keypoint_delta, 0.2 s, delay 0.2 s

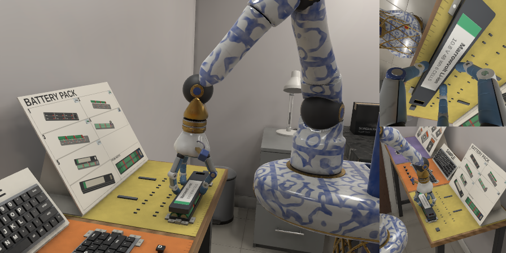R 6 341 811, -7 100 1, -97 -7 24, 58, tips 0 -39 147, 30 19 146, -31 19 146. Camera 378, 1 22 98, 100 -3 0

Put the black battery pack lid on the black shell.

R501507500487499504515501497t500507499i498494499m503496499
